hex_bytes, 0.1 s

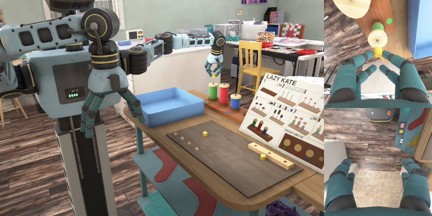R -128 254 557, 0 100 0, 85 0 53, 112, tips 19 -66 131, 19 66 131, -19 66 131, -19 -66 131. L 283 392 1495, -3 93 37, -100 -1 -7, 16, tips 18 15 131, 19 -17 131, -19 -11 129, -19 11 129. Base. Camera 1408, -2 37 93, 100 5 0

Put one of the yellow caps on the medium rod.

800800800800800800000800800800800800800800800800800800800800800800800800800FE3800800800800800800800800800800800800800800800
